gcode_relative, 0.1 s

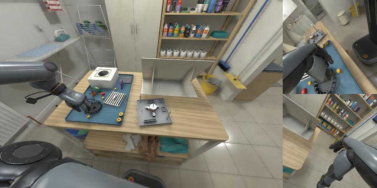R 380 -419 371, 1 0 -100, 100 0 1, 96, tips 17 -13 122, 29 106 123, 6 107 125, -18 107 121. L 339 409 78, 0 1 -100, -16 99 1, 25, tips 17 -26 124, 25 -67 125, 6 -68 125, -13 -40 67. Base. Head 15 45. Camera 128 20 511, 68 18 -71, 25 -97 0

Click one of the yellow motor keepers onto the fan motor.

T2 G91 G1 X0.7 Y-2.1 Z-9.3
